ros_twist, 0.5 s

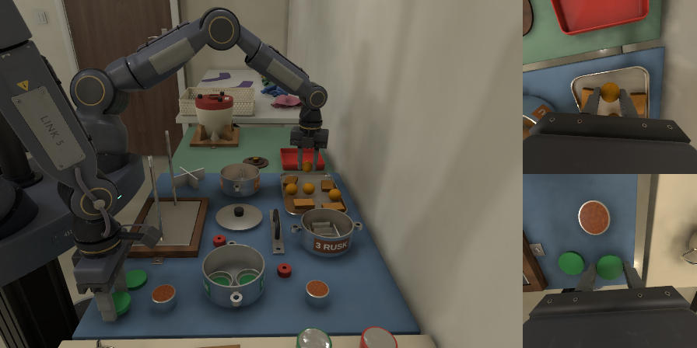R 327 -141 29, 0 -1 -100, 35 -94 1, 49. L 550 480 53, 0 0 -100, 100 8 0, 34. Base. Camera 704 -469 502, -27 85 -45, 95 31 1

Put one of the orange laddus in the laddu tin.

right_twist: {linear: {x: 0.064, y: 0.034, z: 0.059}, angular: {x: 0.00, y: 0.00, z: 0.00}}
right_gripper: {position: 0.039}
left_twist: {linear: {x: -0.144, y: -0.079, z: 0.100}, angular: {x: 0.00, y: -0.01, z: -0.55}}
left_gripper: {position: 0.033}
cmd_vel: {linear: {x: 0.000, y: 0.000}, angular: {z: 0.000}}
